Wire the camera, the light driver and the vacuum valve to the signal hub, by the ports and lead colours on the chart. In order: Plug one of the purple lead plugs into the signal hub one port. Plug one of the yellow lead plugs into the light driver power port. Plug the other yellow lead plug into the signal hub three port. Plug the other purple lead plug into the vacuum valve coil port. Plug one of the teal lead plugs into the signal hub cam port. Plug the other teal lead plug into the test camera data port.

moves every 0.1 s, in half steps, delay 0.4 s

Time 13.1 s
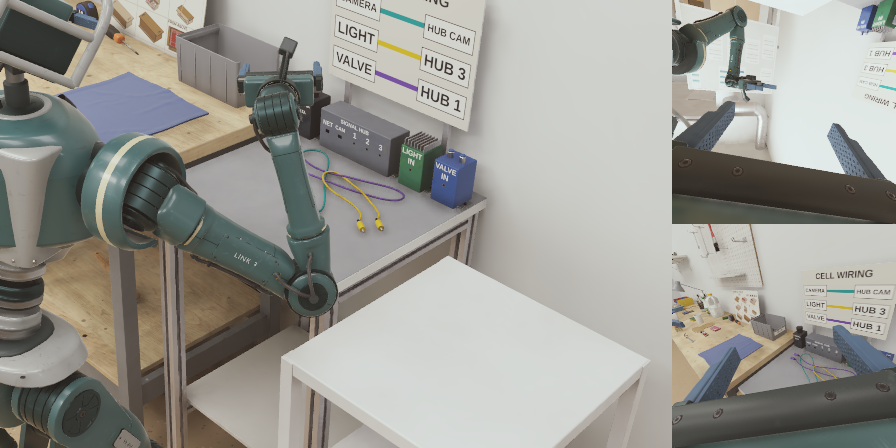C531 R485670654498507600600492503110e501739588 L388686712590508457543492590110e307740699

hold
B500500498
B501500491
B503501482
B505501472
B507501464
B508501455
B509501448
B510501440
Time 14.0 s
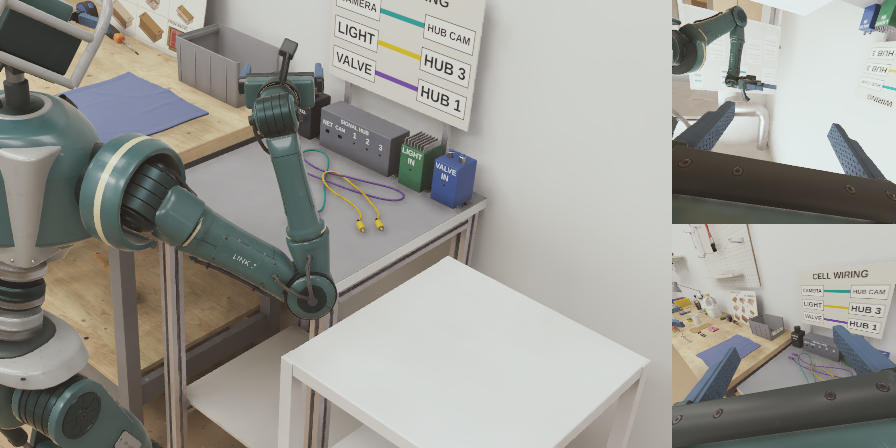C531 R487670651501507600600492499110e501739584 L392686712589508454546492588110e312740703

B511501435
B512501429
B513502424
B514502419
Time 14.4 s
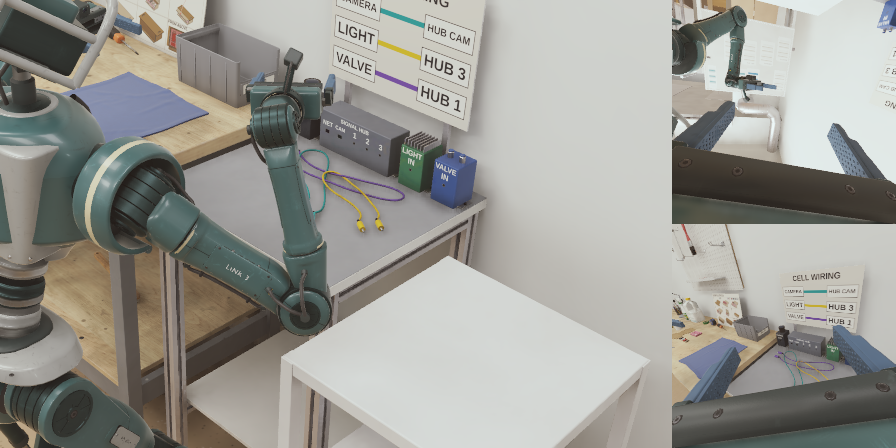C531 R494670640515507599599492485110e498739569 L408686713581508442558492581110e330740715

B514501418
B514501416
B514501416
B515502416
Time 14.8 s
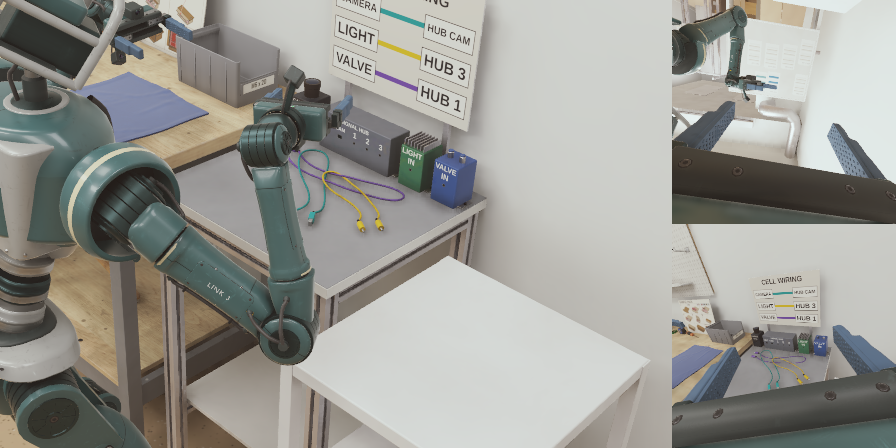C531 R502670619536507593593492465110e491739549 L434686709567508426574492567110e358740729

B515502416
B514502419
B513501423
B512501427
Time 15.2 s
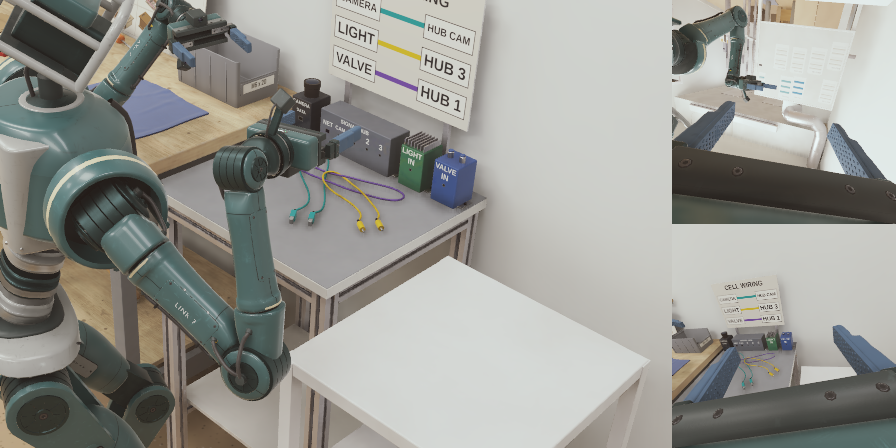C531 R505670594557507582582492443110e477739529 L461686698547508412588492547110e392740735

B511501433
B510501439
B510501445
B508501452
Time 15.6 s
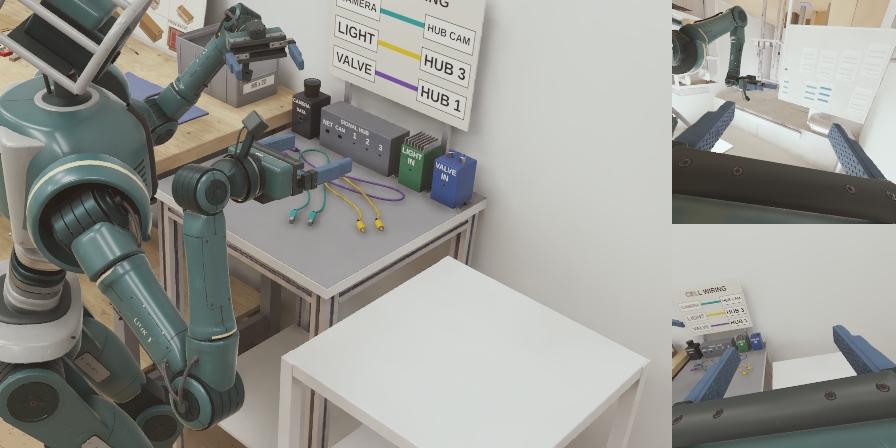C531 R502670571575507566566492426110e460739514 L483686682525508404597492525110e425740734

B506501462
B505501470
B504501479
B502500488
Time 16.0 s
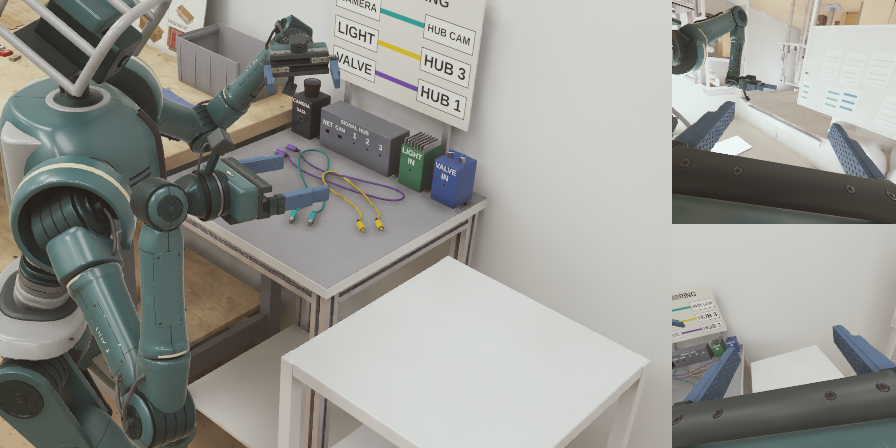C531 R497670554585507552553492415110e447739505 L498686666508508401599492508110e448740729

hold
hold
hold
hold
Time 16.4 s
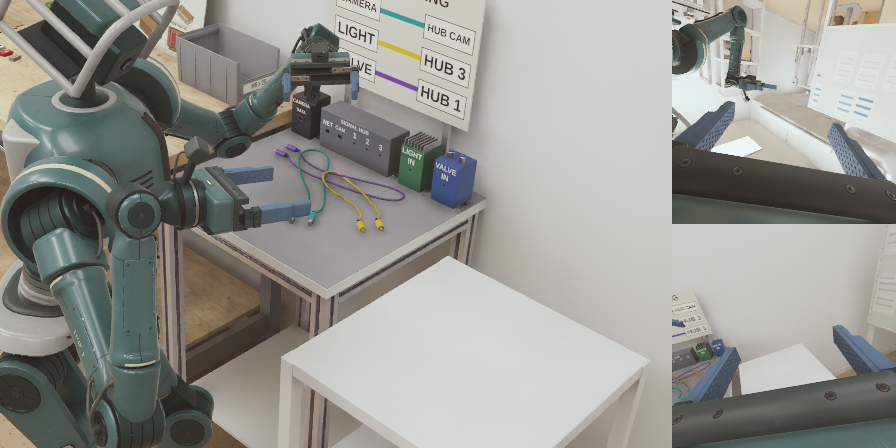C531 R493670546589507545546492411110e441739503 L503686658500508400600492500110e457740725

hold
hold
hold
L498496499497500501500
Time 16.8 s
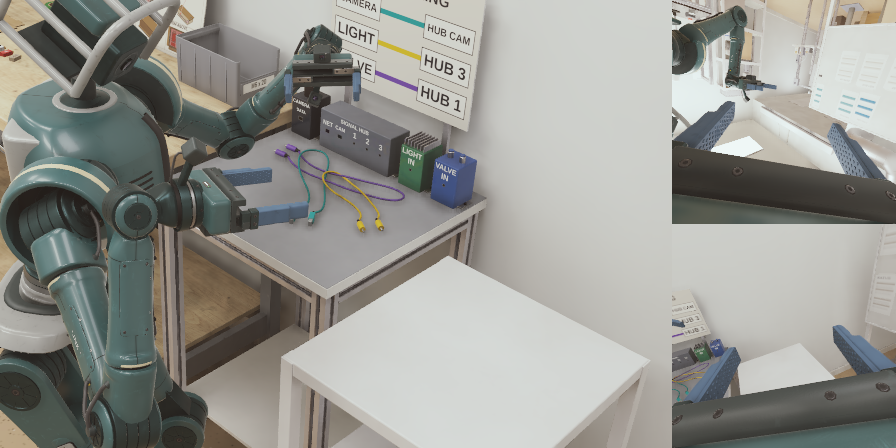C531 R493670546589507545545492411110e441739503 L503686658500508400600492500110e456740725

L496486499494500506500
L494476498490500511500e497492509
L492466497486502516500e494486517
L491458497482502521500e491484518
L490448498477502528500e491484518
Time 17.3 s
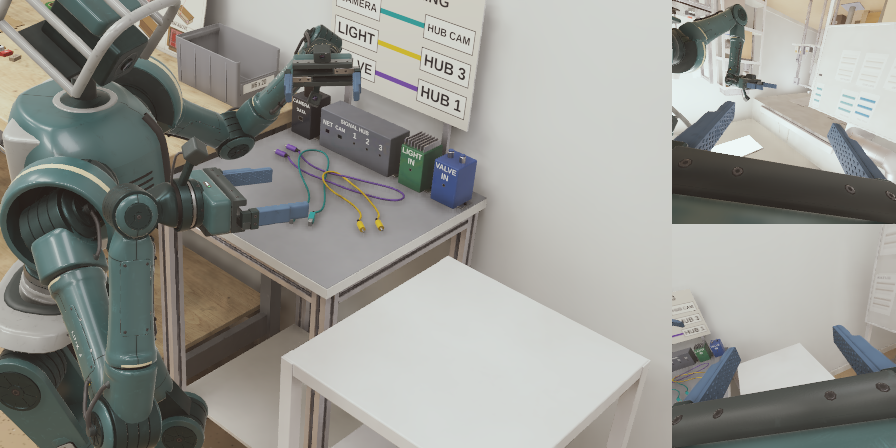C531 R493670546589507545545492411110e441739503 L503685658500506400600494500110e456740725

L489440500474504535500e489482519
L492432504470506542500e487480523
L495428507465506549500e482478525
L502424513462508557500e482476527
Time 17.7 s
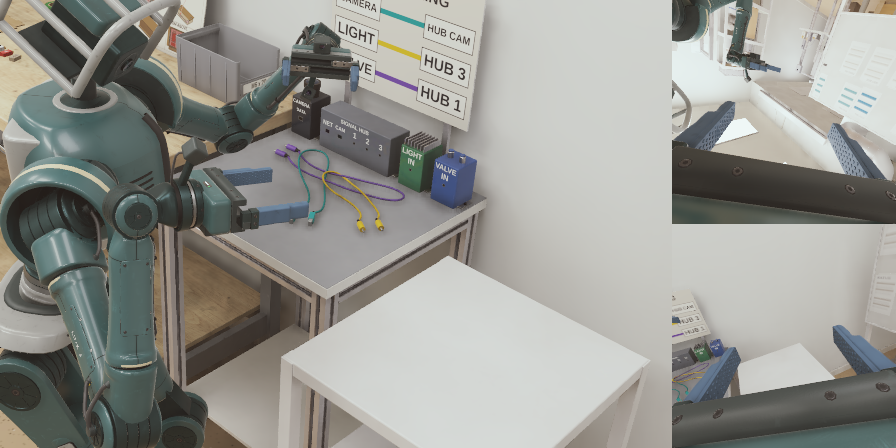C531 R493670546589507545545492411110e441739503 L501677657499493400600509499110e455737729

L508424518460508562500e480472527
L519424524458510570500e479468529
L530432528455512577500e477466528
L543440533453512583500e475464529
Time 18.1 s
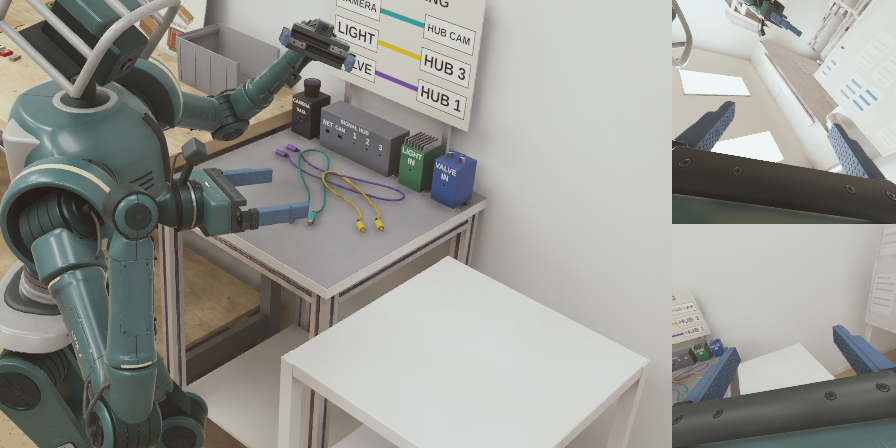C531 R493670546589507545545492411110e441739503 L500662659502470405590542488110e452732734

L557454538451512588500e473460528
L570472542449510594500e471458528
L579496546447508598500e470458525
L587520549444504601500
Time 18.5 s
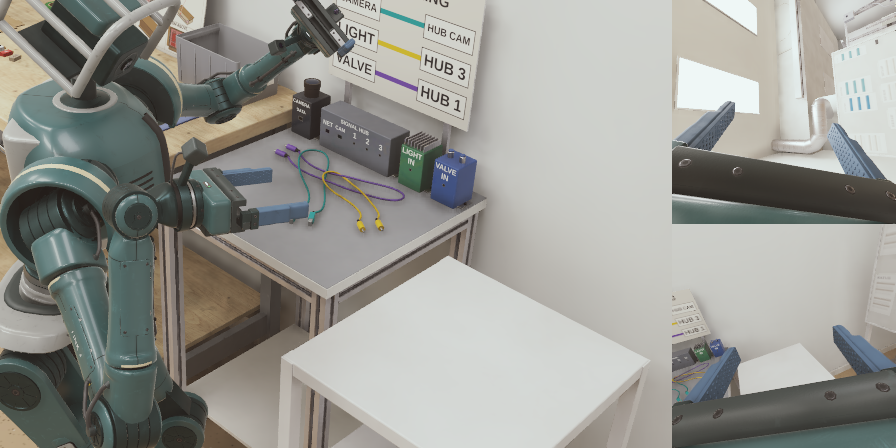C531 R493670546589507545545492411110e441739503 L506647664519447418554576464110e447725740

L588546551443500603500
L584572556443496605500
L571598558442490602500
L555618560442482600500
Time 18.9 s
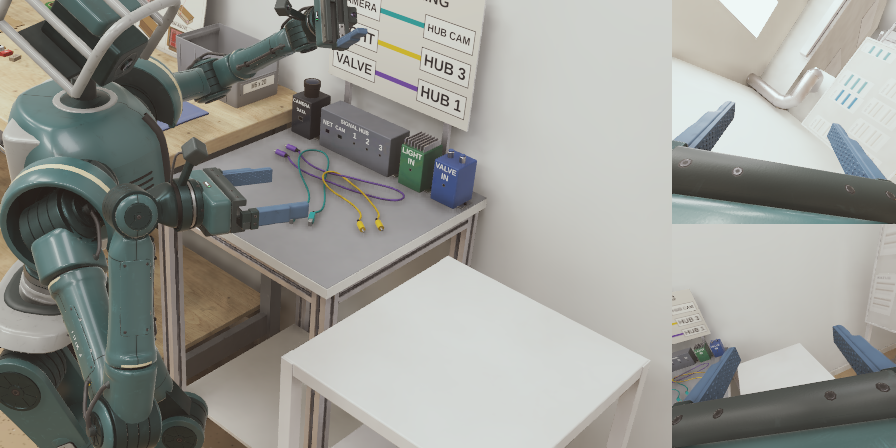C531 R493670546589507545545492411110e441739503 L523646674555445437495573432110e441716746

L534636559444474601500e465452513
L510646561449468599500
L484648560453464594500
L461650560456458591500
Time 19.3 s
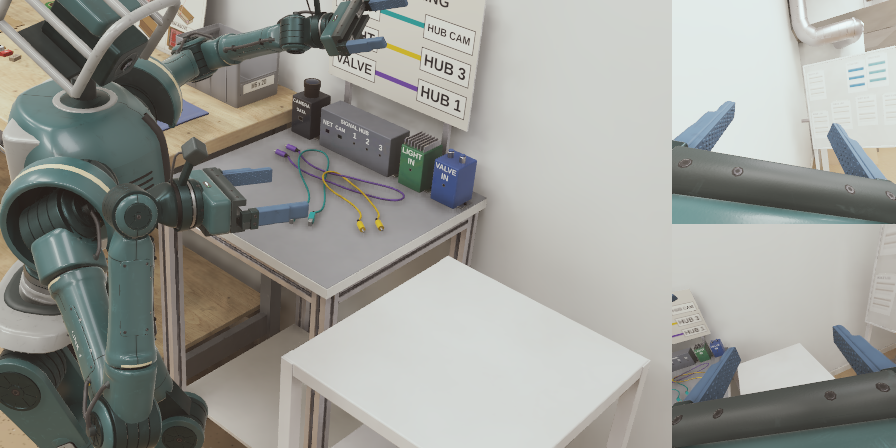C531 R493670546589507545545492411110e441739503 L538665686589479460464520409110e433706750

L439642557464454583500e466456505
L421630559474452578500e470464502
L414612562485454571500
L411596563496458564500
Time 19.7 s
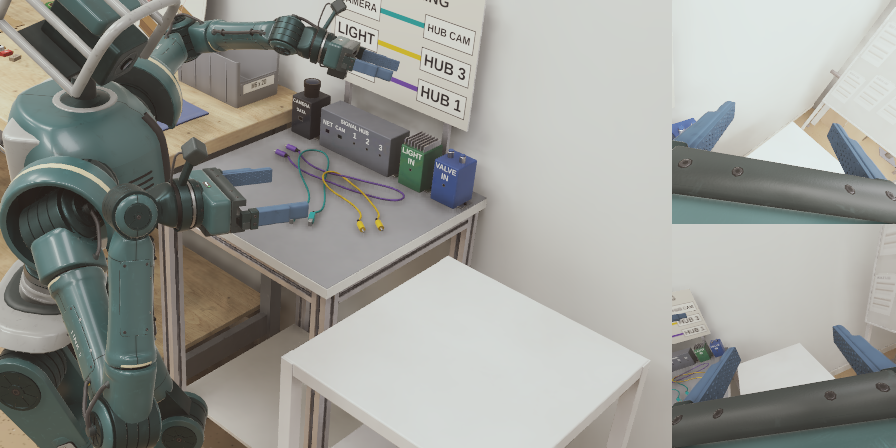C531 R493670546589507545545492411110e440739503 L535696699593534483494469405110e426695751

L409580563502464558500
L411562557505470551500
L416546548507474545500
L426532539507478539500
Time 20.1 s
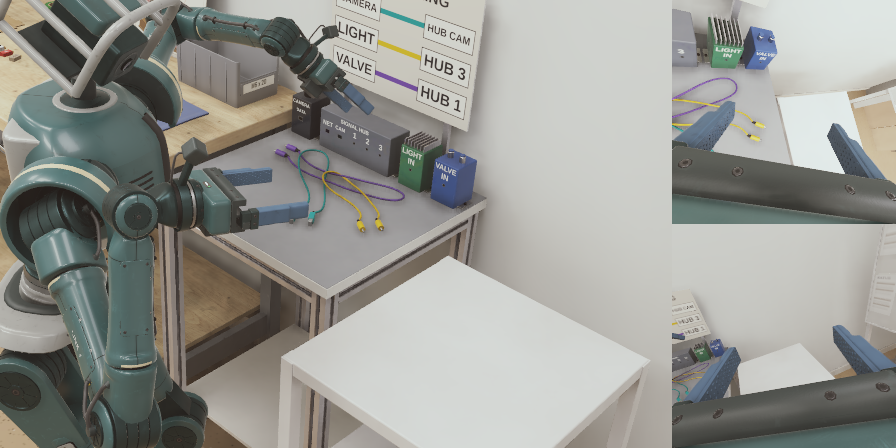C531 R493670546589507545545492411110e441739503 L518720712566575504543467416110e420687751

L440522531505482532500
L453516523504486525500
L467510516503490516500
L480504508503494510500
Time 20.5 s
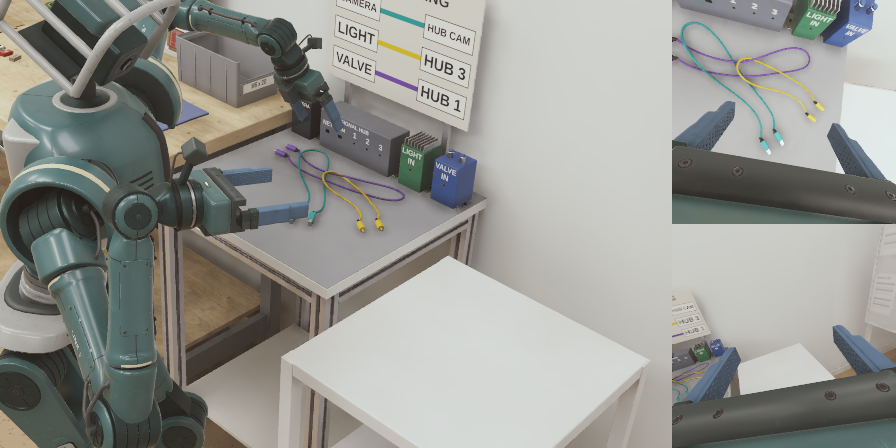C531 R493670546589507545545492411110e441739503 L500730722536592518567489426110e415681750

hold
hold
hold
L500502511500498500500
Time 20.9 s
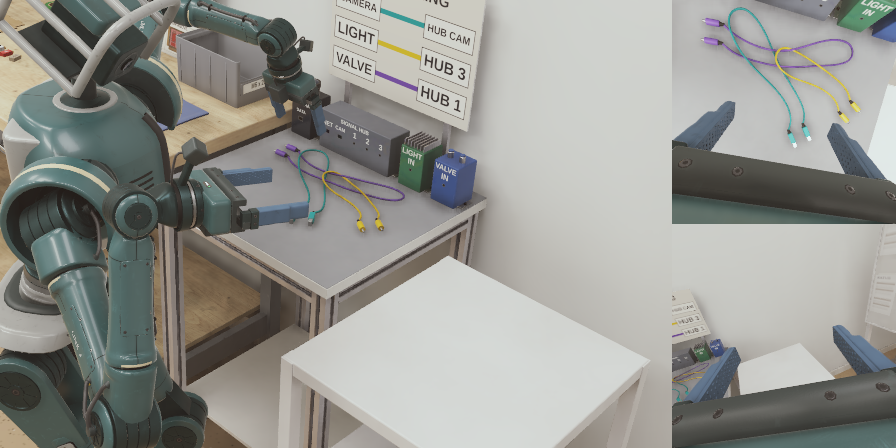C531 R493670546589507545545492411110e441739503 L492733726522595523573500432110e414678750

L499504525500492500491
L496510545500478500500
L494516564500466500482
L495522579500454500500
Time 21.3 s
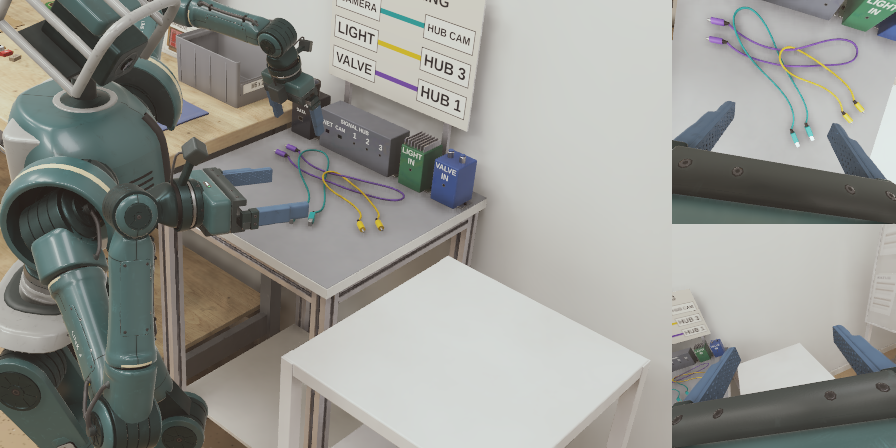C531 R493670546589507545545492411110e441739503 L492733726521595523574500432110e414678750

L493528589501442498482
L494532587501436498500
L494534587500434500481
L493538583500432500500
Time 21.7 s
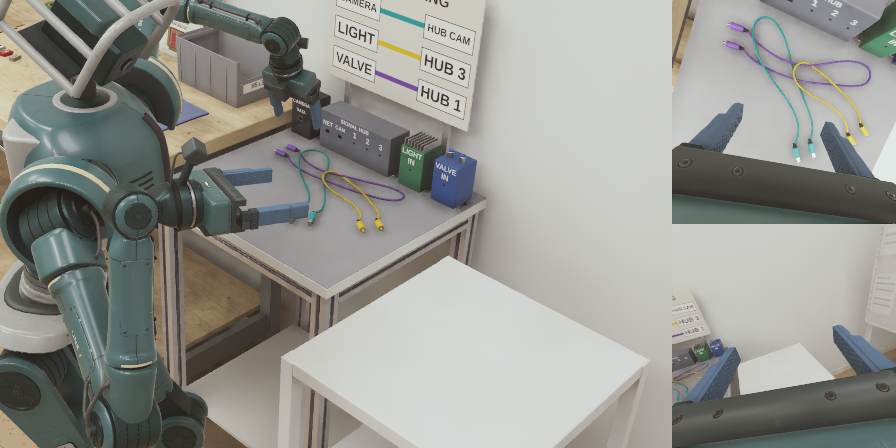C531 R493670546589507545545492411110e441739503 L491736739515595527587500451088e412675749

L494540581500430500481
L493544576502430501500
L493548576502430501481
L494552570502430501500
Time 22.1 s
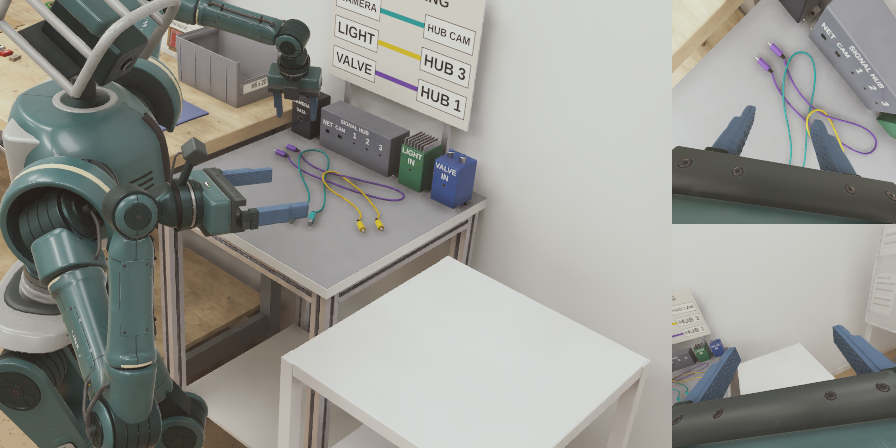C531 R493670546589507545545492411110e441739503 L489743757501595531600500497060e415678750

L495558566500432500486
L496562552500442500500
L497560537502456501500
L499548521502474501500
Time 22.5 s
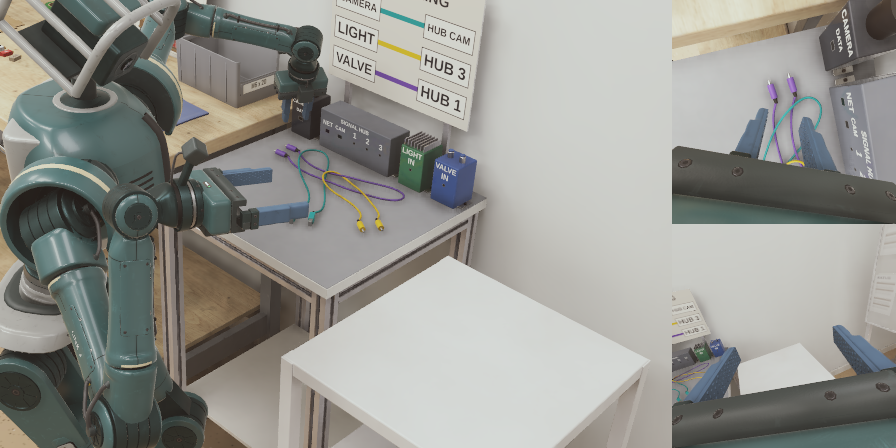C531 R493670546589507545545492411110e441739503 L488753773485595529589500546032e422689751

L501532509
L501516503503498499500
L499506502
L500500500500500500500
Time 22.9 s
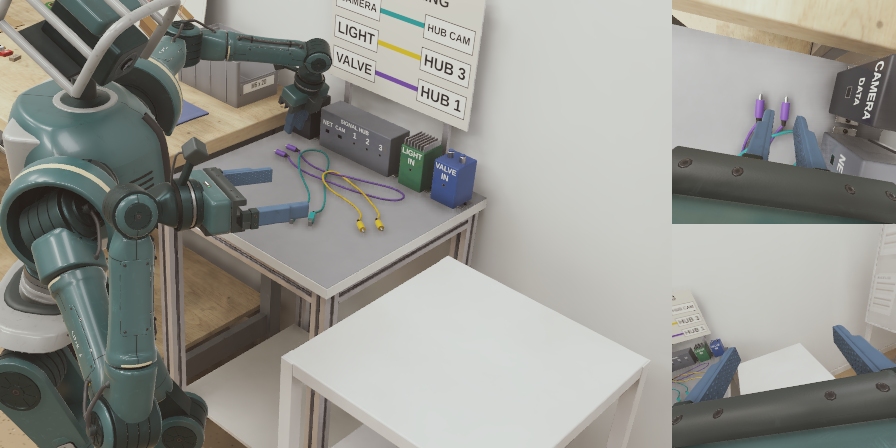C531 R493670546589507545545492411110e441739503 L487765781475594522569501573024e428702751

hold
hold
L499508502500504500500
L499518502500508500500
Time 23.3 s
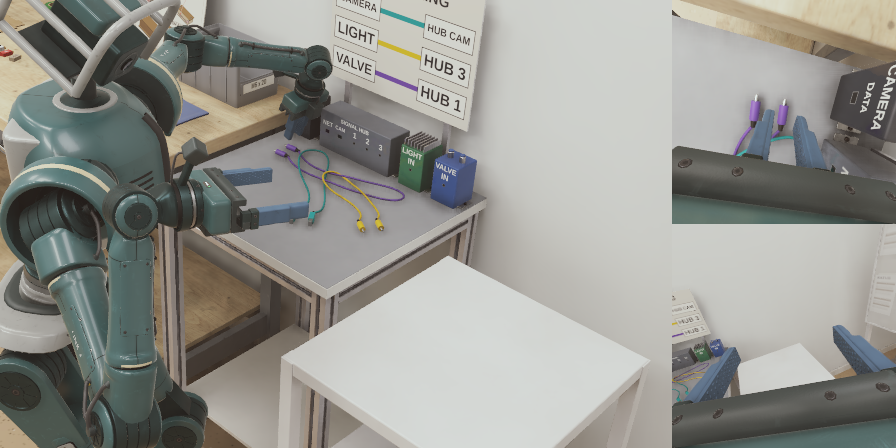C531 R493670546589507545545492411110e441739503 L487767782475594523568500574024e428703751

L499530504500510500500
L501536504500512500500
L501536504
L499530502
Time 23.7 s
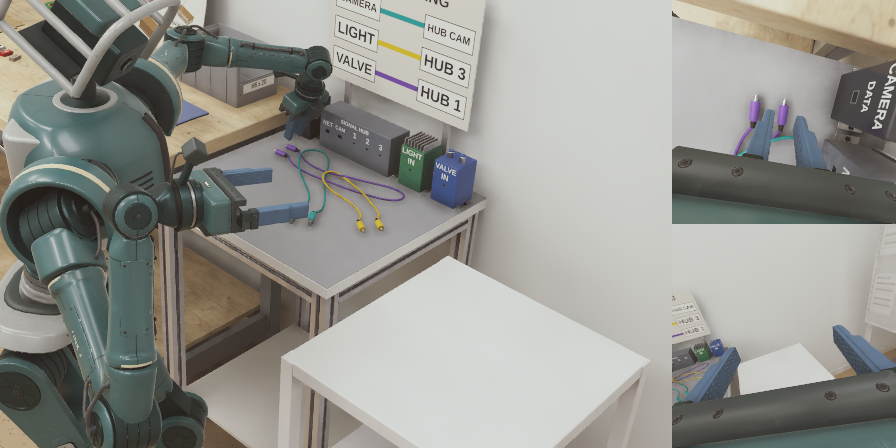C531 R493670546589507545545492411110e441739503 L487769782476594523570500572024e428704751

L500526500
L500520500
L501516498500500500476
hold
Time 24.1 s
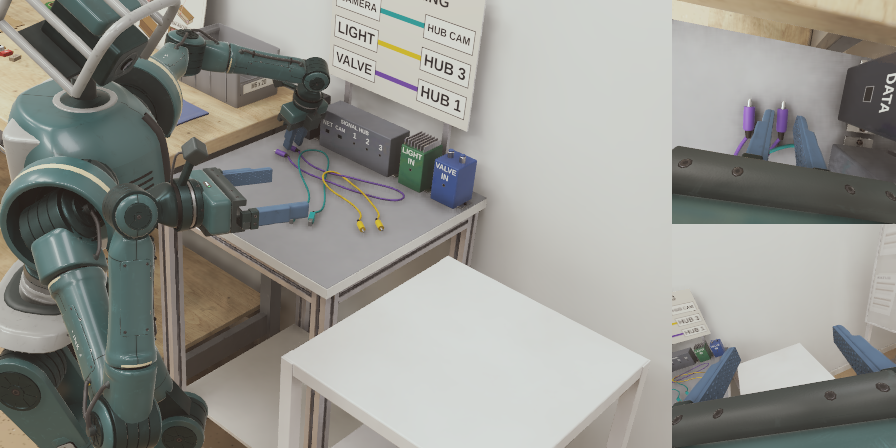C531 R493670546589507545545492411110e441739503 L487776782477594524573500568024e429706751

hold
hold
hold
hold
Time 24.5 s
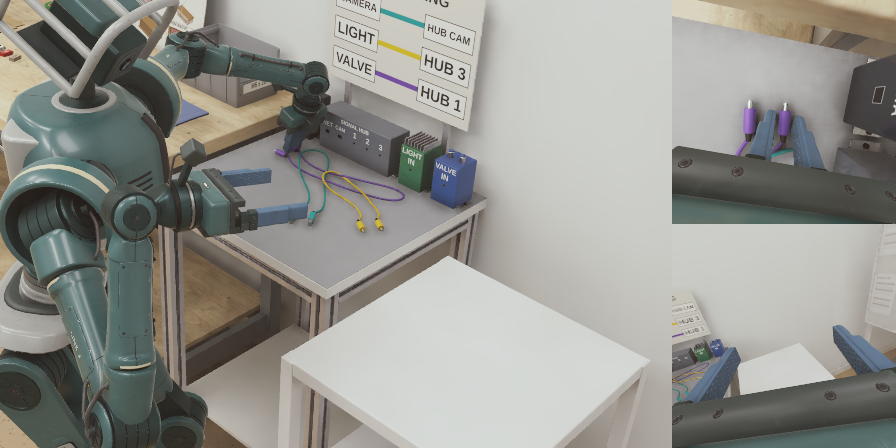C531 R493670545589507545545492411110e440739503 L486777782477594524573501568012e429707750

L505502504
L508486501501504498500
L510458491501516498500
L514432480501530498500
L523430466500552500500
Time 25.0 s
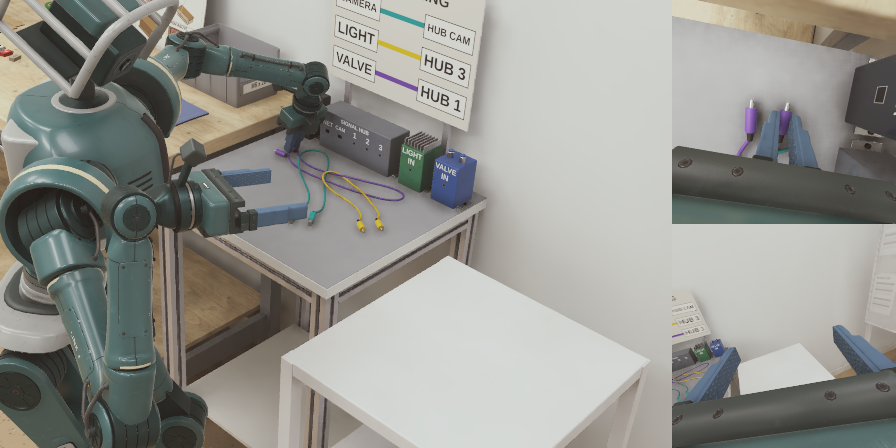C531 R493670546589507545545492411110e440739503 L487777782477594524573501568012e429707750

L533442457500570500500
L539456450500582500500
L542468449500586500500
L547482453500588500500
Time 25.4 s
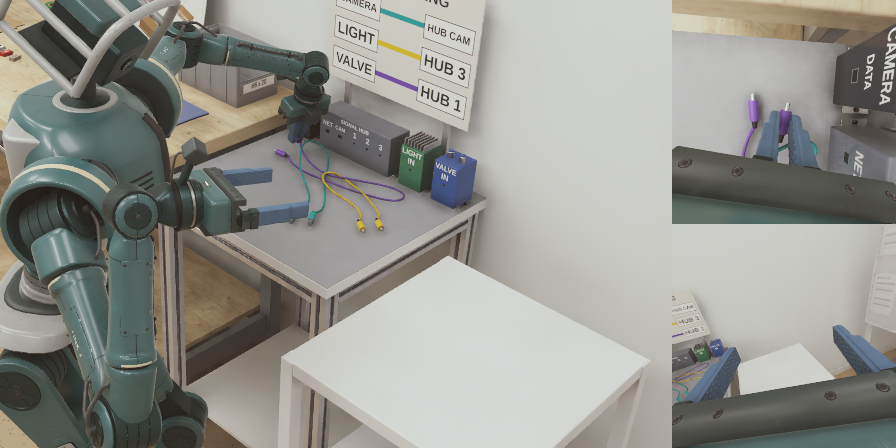C531 R493670546589507545545492411110e441739503 L490766778483594529586500550012e426699751

L552492455500590500500
L557504461501588498500
L561514467501584498500
L562528482502564501500
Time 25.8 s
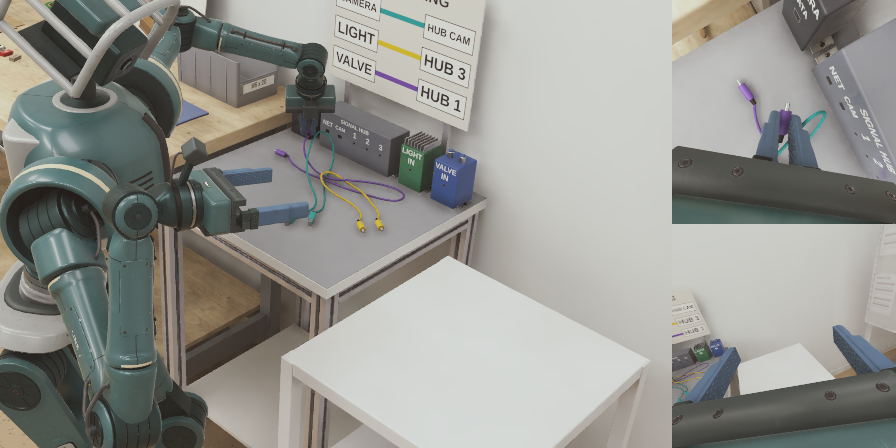C531 R493670546589507545545492411110e441739503 L499759768503594533600500491012e423691751

L561538501502542501500
L545536512500520500500
L527526514
L512510509
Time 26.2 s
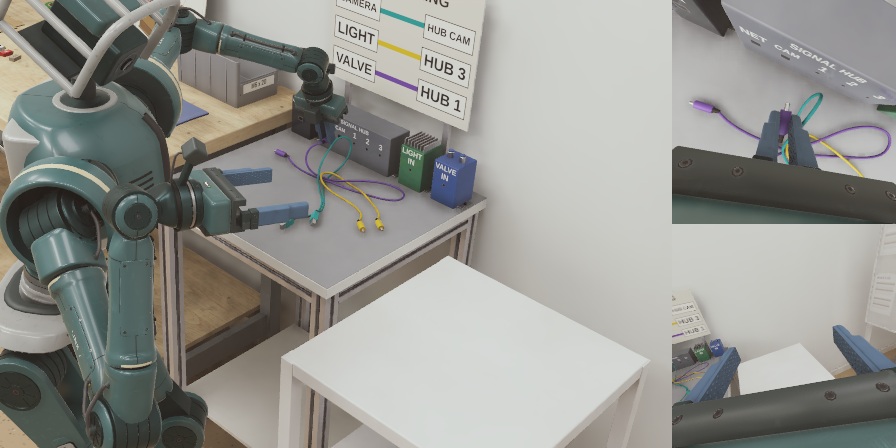C531 R493670546589507545545492411110e441739503 L511761761521594526578500438012e426697751

L503504503
hold
hold
hold
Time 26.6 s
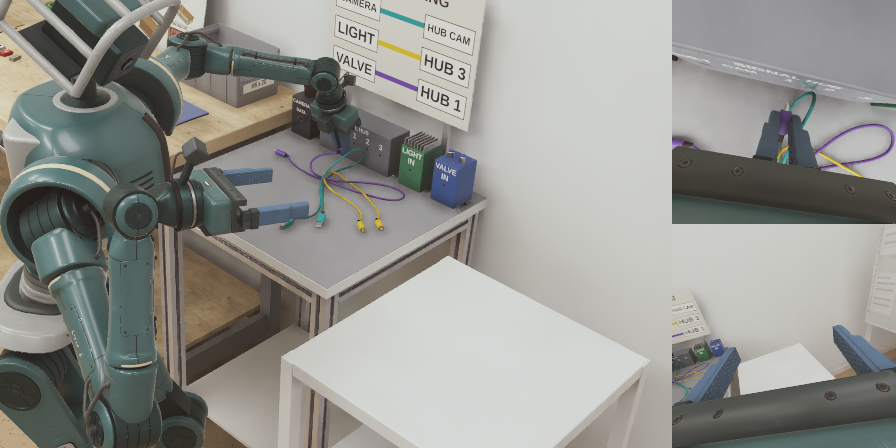C531 R493670546589507545545492411110e441739503 L518767763523594524572500431012e431708750

hold
hold
L500498506
L500498513
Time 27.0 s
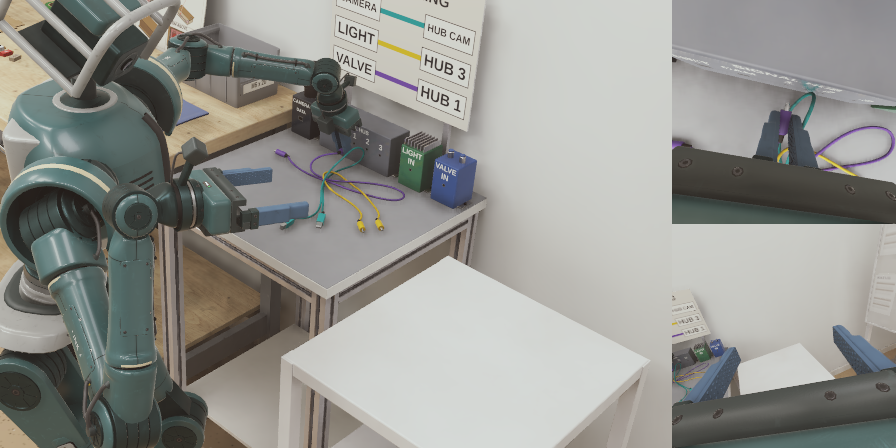C531 R493670546589507545545492411110e441739503 L518767763523594524572500431012e431707750

L503498514
L506498513
L507498511
L509500510
L511500510
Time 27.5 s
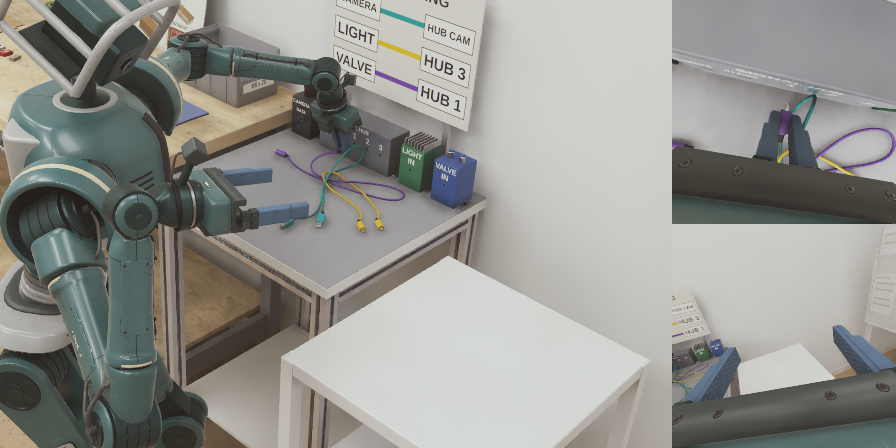C531 R493670546589507545545492411110e441739503 L518767765523594524572500431012e430707750

L511500510501500498500
L510500512
L512500513503500499500
L515500516503500497500
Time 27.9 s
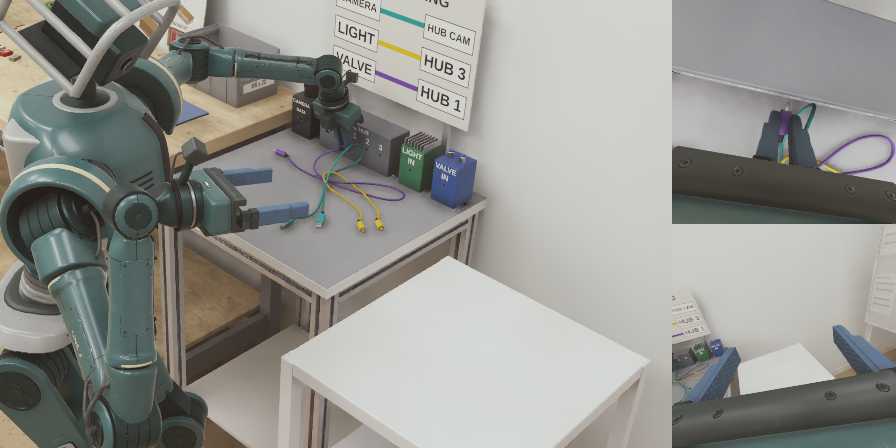C531 R493670546589507545545492411110e441739503 L520767767523594524572500431012e433710749

L517500519e510504497
Le504498499
L510500512503500497500
hold
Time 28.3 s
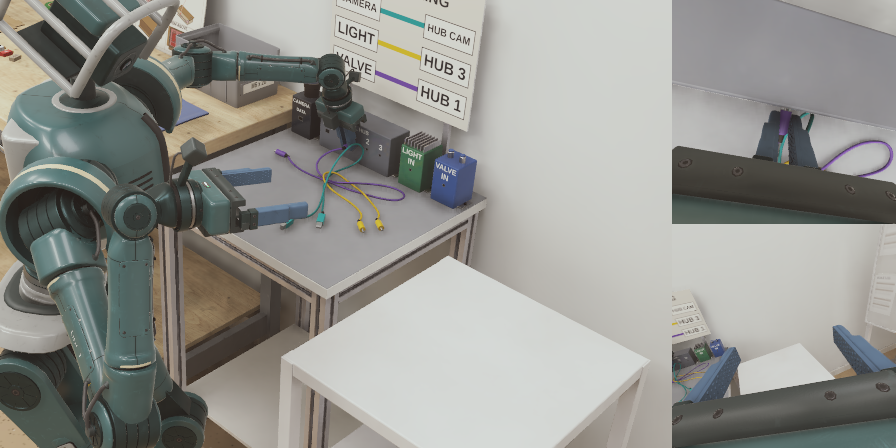C531 R493670546589507545545492411110e441739503 L521766769522595524572500431012e434712748

hold
L506500506
L501500503503500497500
L500500500501500498500
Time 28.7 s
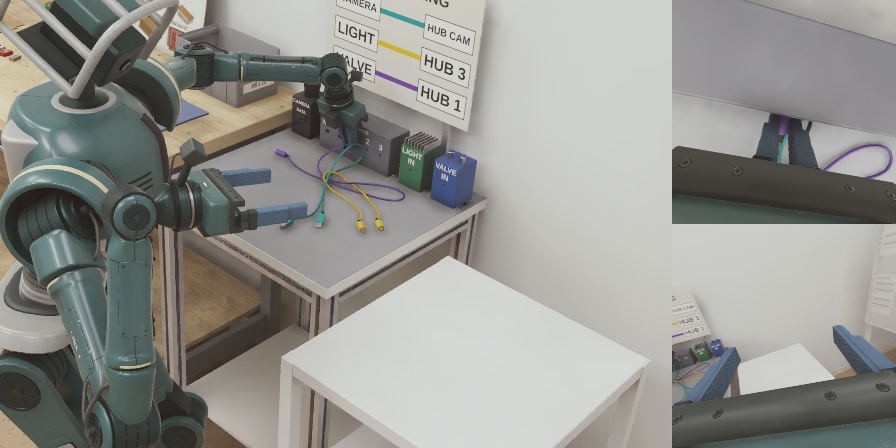C531 R493670546589507545545492411110e441739502 L522766770522595524572500431012e435712748

L497500497
hold
hold
hold
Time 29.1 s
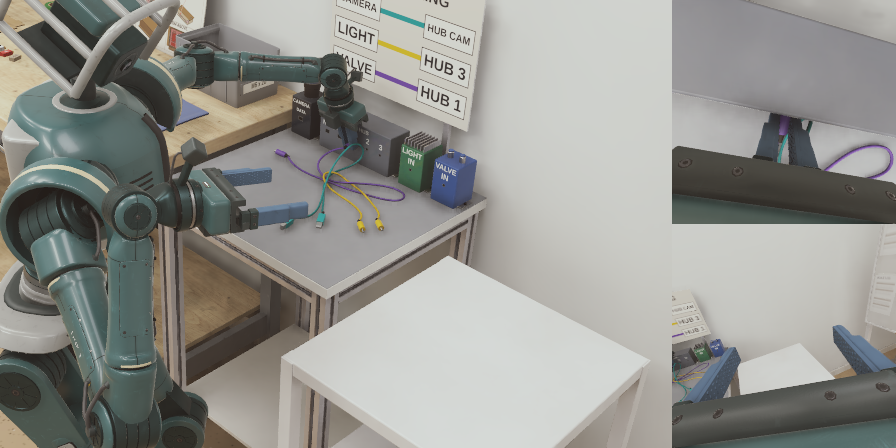C531 R493670546589507545545492411110e441739502 L522767770523594524572500431012e434711749

L500500500
L501500503499500502512
L503500503
hold
L500500500
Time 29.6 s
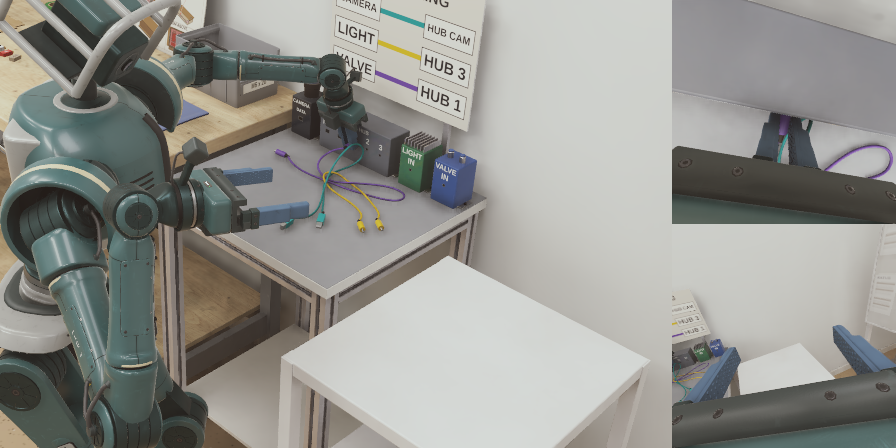C531 R493670546589507545545492411110e441739502 L522767770524594524572500431012e434711749

L498498499
L496490494
L494476487
L492458469500506500500
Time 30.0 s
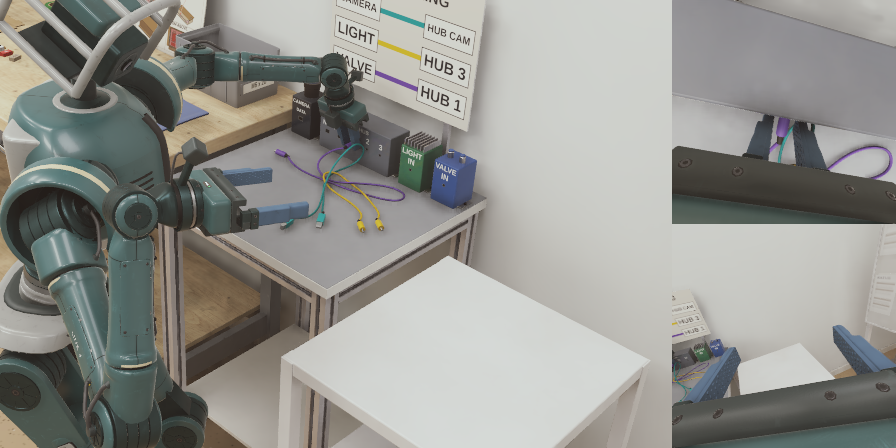C531 R493670546589507545545492411110e441739502 L522766770523594524572500431024e435712748

L493444450501514498500
L498444429500534500500
L505454417500554500500
L513468411500568500500
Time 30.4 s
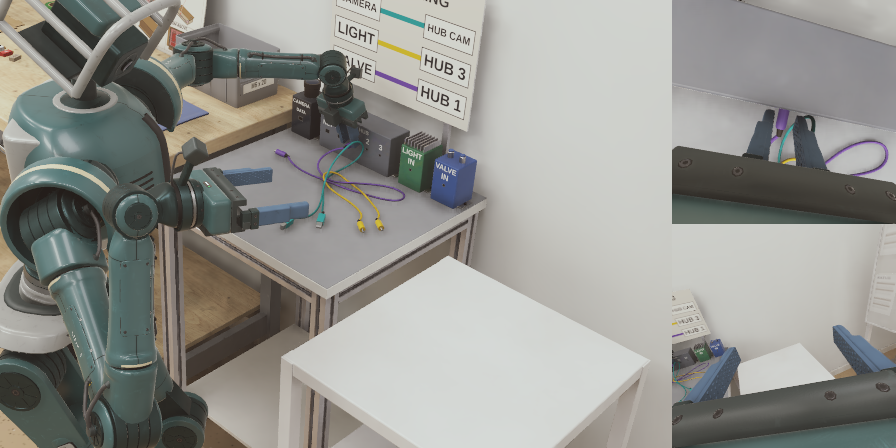C531 R493670546589507545545492411110e441739502 L521762767523594524571500430024e433709749

L514480414501574498500
L518490415501576498500
L519496418500576500500
L521502418500578500500
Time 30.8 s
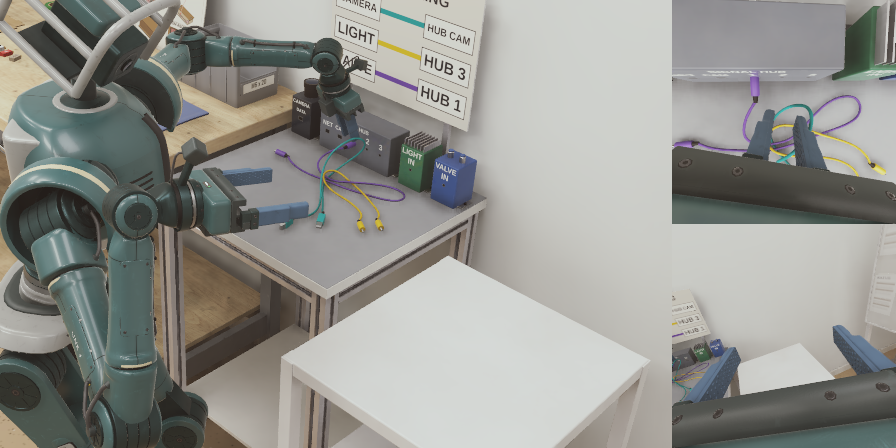C531 R493670546589507545545492411110e441739502 L521752751530594515543500410024e430704750

L523506419500580500500
L522510421501580498500
L524514422501580498500
L524520423500580500500
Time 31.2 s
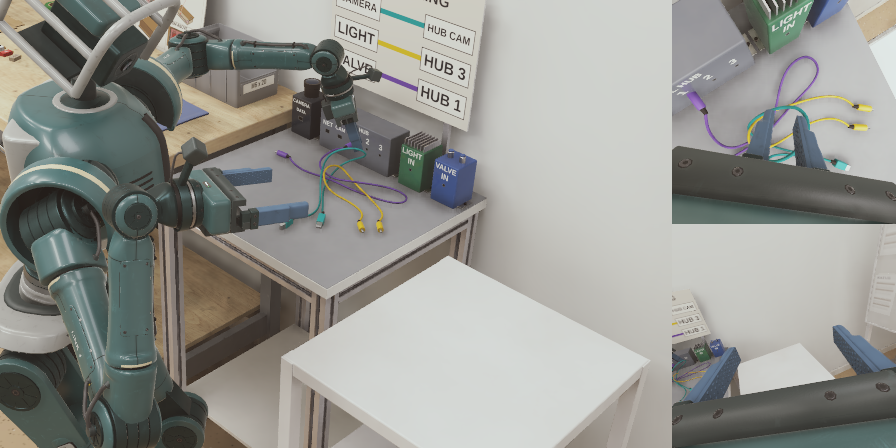C531 R493670546589507545545492411110e441739502 L525751733534594496489500401024e434708749

L523524425500580500500
L524530428501580498500
L522536434501576498500
L518538445501566498500
